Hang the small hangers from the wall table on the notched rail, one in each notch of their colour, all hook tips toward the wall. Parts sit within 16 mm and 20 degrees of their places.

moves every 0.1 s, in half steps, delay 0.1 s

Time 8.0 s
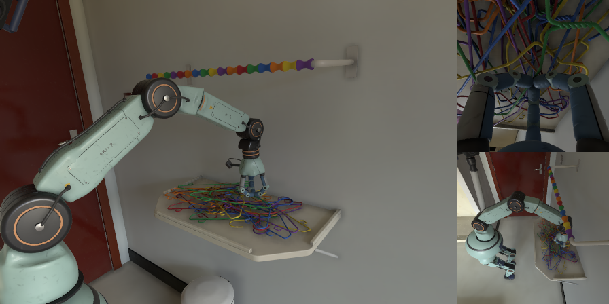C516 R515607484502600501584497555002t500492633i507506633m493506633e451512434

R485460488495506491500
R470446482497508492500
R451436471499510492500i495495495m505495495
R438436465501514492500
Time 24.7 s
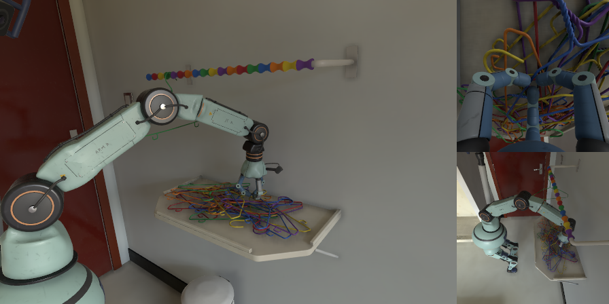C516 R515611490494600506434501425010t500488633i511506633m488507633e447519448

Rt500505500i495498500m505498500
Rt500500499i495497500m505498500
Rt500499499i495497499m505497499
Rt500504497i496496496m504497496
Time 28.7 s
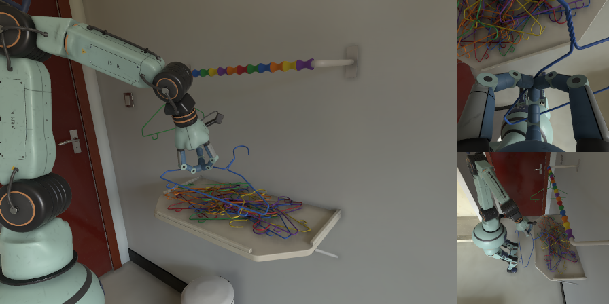C516 R477561431515594531508530405000t500492632i505506633m494506633e386472416

R498498443481472491500t500505497i496494495m505495495
R498498437479468491500t500504498i496495496m504496496
R499496431477464491500i497495496
R498496427475462491500t500503498m503496497
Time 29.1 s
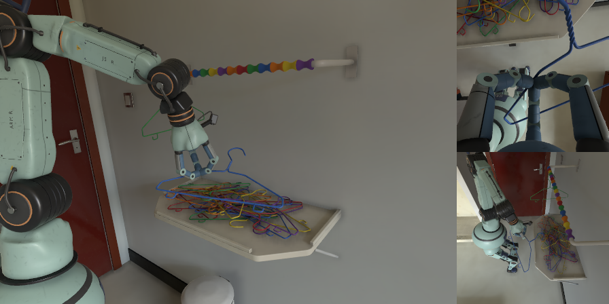C516 R477560418516596521531515406001t500492632i505506633m494506633e386472416

R498496427475462493500
R497496431475464493500i497495496
R499496435477468493500m503497497
R499496443481472493500
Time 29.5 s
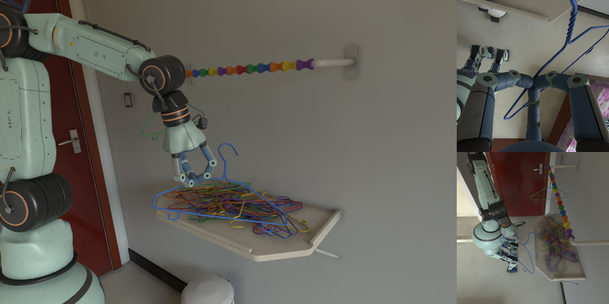C516 R476559402518598508556496417001t500491632i506506633m493506633e385472417

R499496449482474496500
R498496457484478498500i497496497
R499498466486482496500
R500498472488486496500
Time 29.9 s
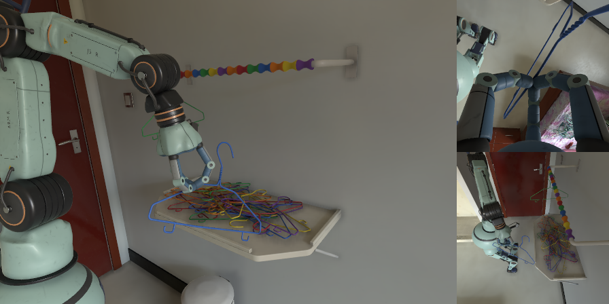C516 R476559391520598500570485430001t500491632i506506633m493506633e384472417

R501498478490490499500m502497498
R502498486494494499500
hold
hold
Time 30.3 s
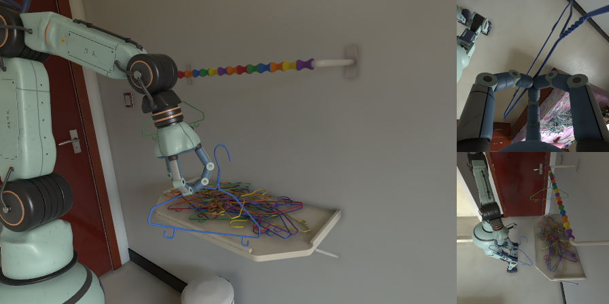C516 R476558387522597495575480436001t500491632i506506633m493506633e384472417

hold
R502500502504498499500t500507496i493493493m507494494
R503500504510496499500t500512491i486489485m514490486
R507498507516496498500t500517487i480486478m520487479
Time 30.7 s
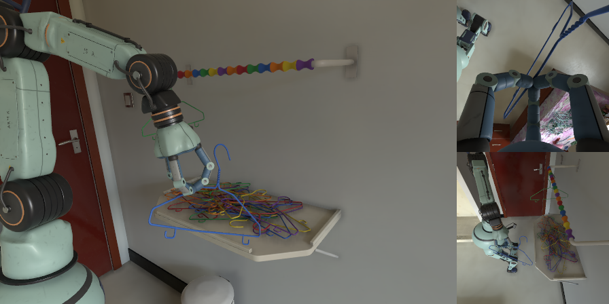C516 R476558387522597498575481437001t500492632i506506633m493506633e384472417

R509498509521496497500
R511498512527494497500t500517487
R514498514531492498500
R518498517533490496500
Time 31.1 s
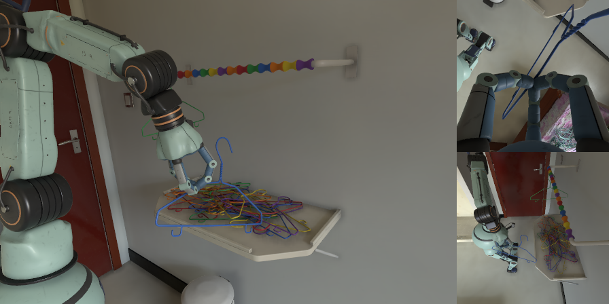C516 R479558390524596515578491438000t500492632i505507633m494506632e388472416

R519496521535490495500
R525492527537490495500
R532490535535492497500
R542482550525494497500
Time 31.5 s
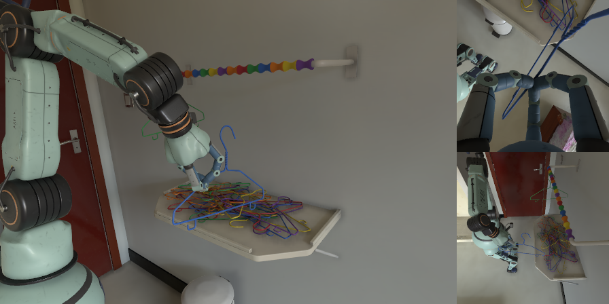C516 R483556396524588541582504443000t500492632i505507633m494506632e396473412

R550470563514496498500
R552456565
R550444563
R543430554
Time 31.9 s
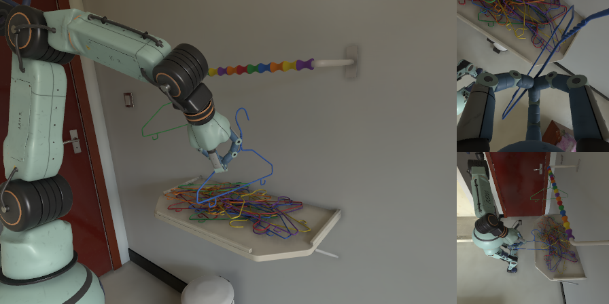C516 R494548409524584549583508446000t500492632i505507633m494506632e402474410

R537420543
R529414536
R526412532
R524416529
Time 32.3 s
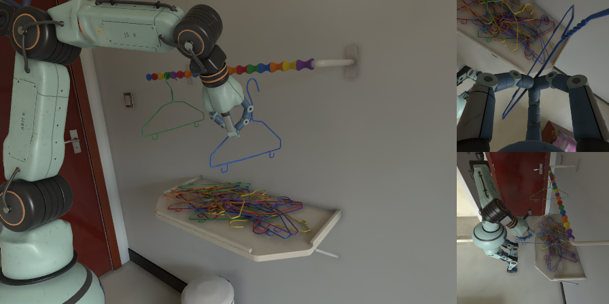C516 R502530419524584549583508445000t500492632i505507633m494506632e403475411

R526428532
R529448536
R533468541
R531496538
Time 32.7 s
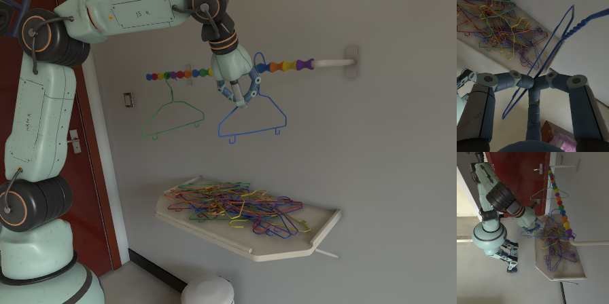C516 R508517426524584549583508445000t500492632i505507633m494506632e408476411

R528516534
R521528525
R514530516
R507528509
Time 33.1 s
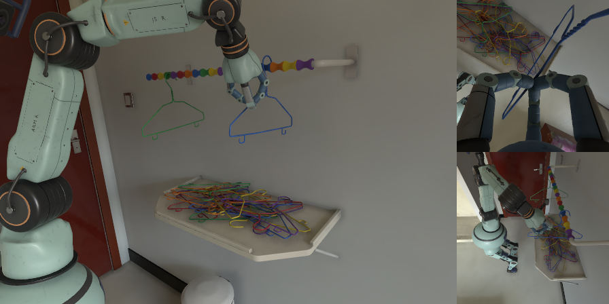C516 R513520433524583550583508446000t500492632i505507633m494506632e413478412

R503522504
R502516502
R500510502
R500504500
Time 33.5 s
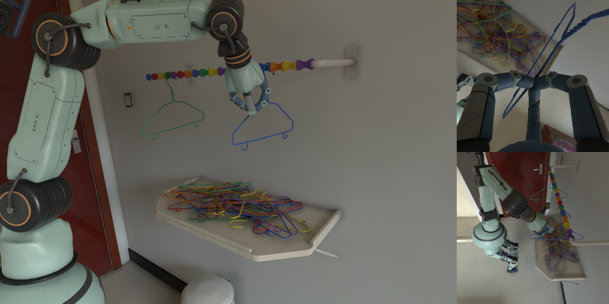C516 R514524434524583550583509446000t500492632i505507633m494506633e413478412

R500502500
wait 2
Rt500516487
R502502500t500510491i487489485m513490486
Rt500498498i500497495m501497495
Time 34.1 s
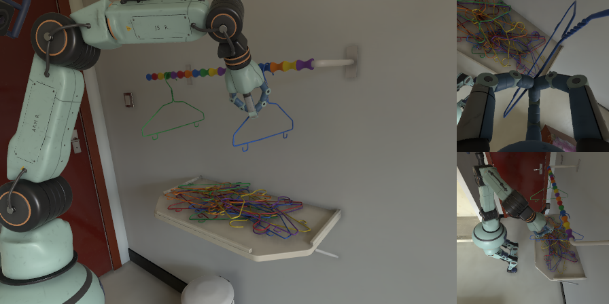C516 R514525434524583550583508445000t500492632i505507633m494506633e413478412

R502502498t500490501i510502499m491503499
R502502498t500489502i512503501m490504501
Rt500490502
R502500500t500496500i505502501
